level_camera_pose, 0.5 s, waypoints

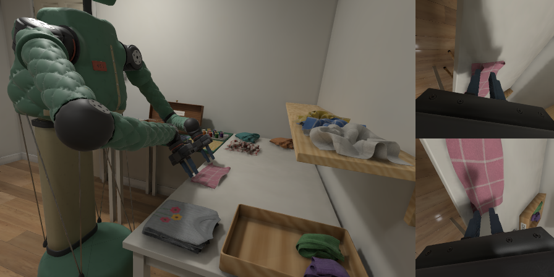R -33 395 898, 60 75 -30, 71 -66 -24, 20. L 46 396 1101, 56 73 -40, 74 -65 -16, 20. Base. Camera 1213, 2 25 97, 100 -8 0
R492599474560575470571434476020 L511599525556573460574435484020 B500500500

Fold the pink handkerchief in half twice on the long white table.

R490589475543586473574450455020 L509589526540586467579450465020
